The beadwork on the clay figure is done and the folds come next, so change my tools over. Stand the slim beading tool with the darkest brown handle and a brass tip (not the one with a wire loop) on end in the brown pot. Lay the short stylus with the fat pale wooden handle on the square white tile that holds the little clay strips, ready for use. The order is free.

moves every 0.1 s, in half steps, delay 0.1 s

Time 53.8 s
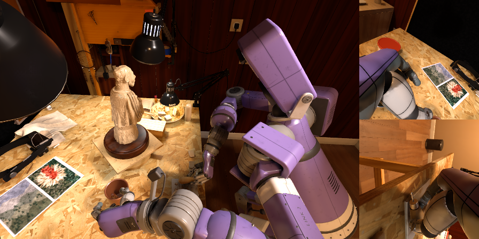C541 R519679363422560484530514406008t515531624i516564625m507545563r490543556e580638458 L461620310457556571580488558029t515484625i515423626m506457574r490460566e569612262

Rt500498500i500502500
hold
hold
Ri500502500
hold
hold
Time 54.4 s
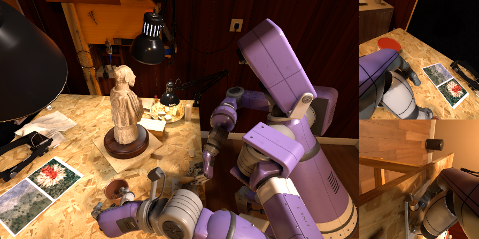C541 R519679363422560484530514406011t515529624i515565625m507545563r490542556e580638459 L461620310457556571580488558029t515484625i515423626m506457574r490460566e569612262

Ri500503501
R500498500
R502476499e494480502
R504450499t500498500i500505500e491464504
R522426504t500490500i500508500m500499505r500499504e499454516
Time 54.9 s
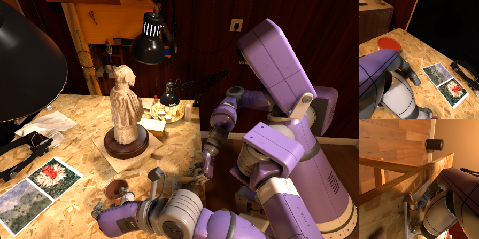C541 R519678363422560484530514406012t515529624i515568625m507545563r490542556e580636459 L461620310457556571580488558029t515484625i515423626m506457574r490460566e569612262

R546416510t500488501i500509500m500498507r500499505e510452525
R568416514m500498507r500500506e522456531
R576426516m500500506r500499506e528460534
R573436515e528464530
R561450511m499501503r500499503e522470521
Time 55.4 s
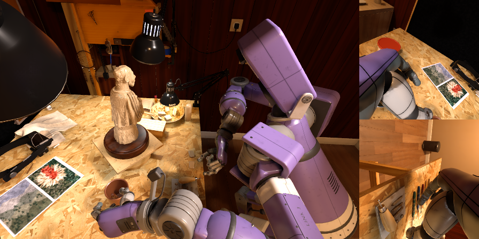C541 R532657366422560484530514406028t515517625i515577625m507543571r490541563e583625465 L461620310457556571580488558029t515484625i515423626m506457574r490460566e569612262

R536470507
hold
R500500500
hold
hold
Rt500499500
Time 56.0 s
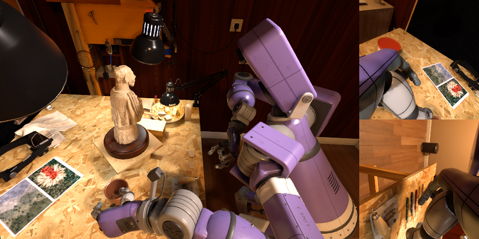C541 R541650367422560484530514406029t515516625i515578625m506544574r490540566e586621468 L461620310457556571580488558029t515484625i515423626m506457574r490460566e569611262

hold
R501500497
hold
hold
hold
hold
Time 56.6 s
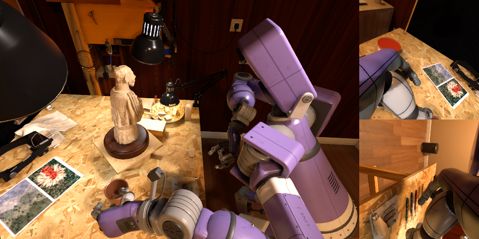C541 R541650367422560484530514406030t515516625i515578625m506544574r490540566e586621468 L461620310457556571580488558029t515484625i515423626m506457574r490460566e569611262

hold
hold
hold
hold
hold
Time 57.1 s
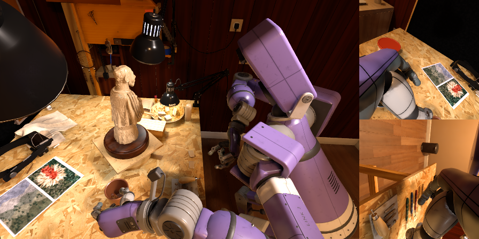C541 R541650367422560484530514406030t515516625i515578625m506544574r490540566e586621468 L461620310457556571580488558029t515484625i515423626m506457574r490460566e569611262

done
